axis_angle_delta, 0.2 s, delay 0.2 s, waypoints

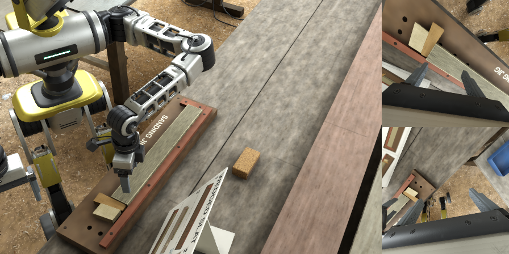R 504 -238 1057, 0 0 -100, 0 -100 0, 110. L 431 60 901, 1 -1 -100, -82 58 -1, 81. Base. Camera 1164 -173 1848, -61 35 -71, 49 87 1

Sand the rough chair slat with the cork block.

right position: 0.0 0.0 0.0
left position: 0.9 5.4 -0.1; rotation: 0.04 0.03 1.00 10.0
base: -0.1 0.0 0.0
